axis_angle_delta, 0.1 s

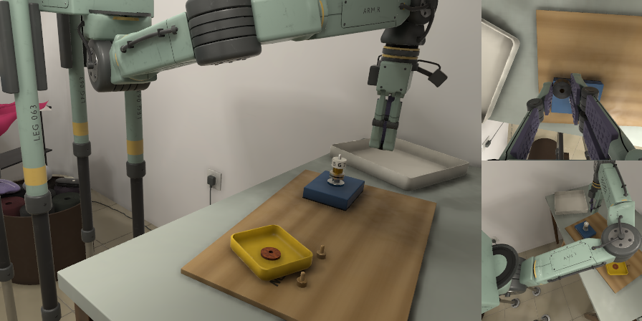R 729 229 137, 1 0 -100, 14 -99 0, 23. Base. Camera 917 -552 348, -52 78 -35, 82 58 7

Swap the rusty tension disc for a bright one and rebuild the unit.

position: -3.7 -2.6 0.0; rotation: -0.27 0.96 0.02 0.6; gripper: 1.3
base: 0.0 0.0 0.0
